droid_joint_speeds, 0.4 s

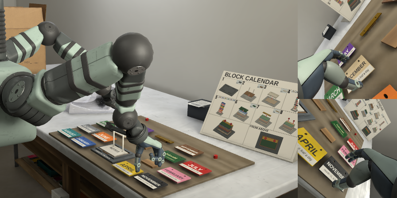R joints 144 51 19 140 38 32 -23, 410 -259 68, 1 0 -100, 100 -1 1, 66, tips 12 0 104, 20 79 105, 5 78 105, -8 34 55. L joints 118 16 37 93 35 12 -15, 600 137 53, 1 0 -100, -100 1 -1, 66, tips 13 0 104, 19 -79 106, 5 -78 105, -8 -34 55. Torso joints 656. Base. Camera -303 -1130 566, 61 75 -25, 78 -62 4

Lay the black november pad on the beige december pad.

[0.01, 0.01, 0.00, 0.01, 0.00, 0.00, 0.00, 0.18, 0.000, 0.000, 0.000, 0.000, 0.000, 0.000, 0.000, 0.000, 0.000, 0.000, 0.000, 0.000, -0.12, -0.03, -0.04, -0.04, -0.07, 0.09, 0.00, 0.30, 0.000, -0.013, 0.000, 0.000, 0.010, 0.000, 0.000, 0.011, 0.000, 0.000, 0.000, 0.000, 0.000, 0.000, 0.000, 0.000]
